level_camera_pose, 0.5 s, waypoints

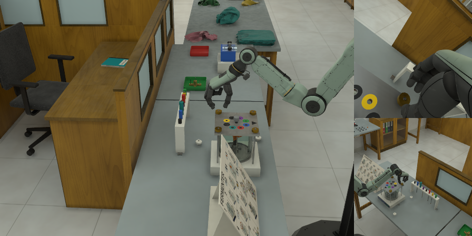R 166 889 1705, 0 100 0, -100 0 9, 36, tips 19 28 149, 31 84 150, 8 83 150, -13 48 79. Base. Camera 1151, -1 49 87, 100 3 0
R541722676500600500400500509036t500500500i500500500m500500500r500500500 B500500500

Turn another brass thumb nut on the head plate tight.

R541726676500600500400500509032t501503500i500498500m500498500
